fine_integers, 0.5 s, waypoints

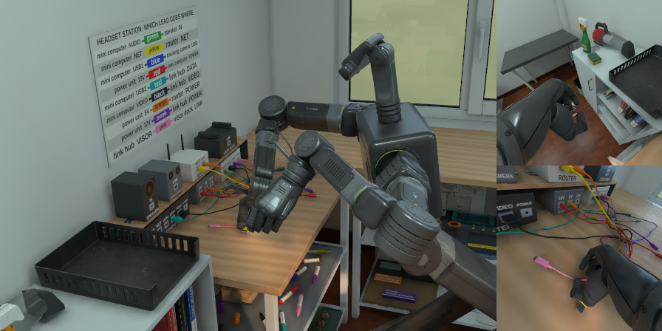R 492 -174 -1, 34 2 -94, 5 -100 0, 10, tips 18 29 107, 18 65 108, 7 44 73, -10 40 65, -21 40 59. L 401 336 268, 35 -22 -91, -53 -85 0, 7, tips 17 -31 107, 18 -62 108, 6 -43 74, -10 -40 66, -22 -39 60. Base. Camera 331 1512 907, 6 -92 -38, -100 -5 -6
49209,-17424,-51,-30851,-765,-5444,988,1755,2923,10695,1773,6468,10769,659,4354,7321,-1006,4038,6497,-2144,3960,5877,40052,33570,26768,28489,-8082,6113,652,1732,-3142,10665,1779,-6246,10764,596,-4343,7374,-984,-4019,6607,-2172,-3867,5961,0,0,0

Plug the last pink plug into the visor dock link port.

49284,-17488,2892,-30851,-763,-5441,1053,1780,2897,10668,1755,6448,10783,659,4350,7362,-1007,4038,6563,-2145,3856,5960,40105,33505,26764,28517,-7911,6164,645,1707,-3149,10659,1738,-6275,10747,572,-4378,7315,-1003,-4025,6651,-2155,-3860,5959,-3,5,2
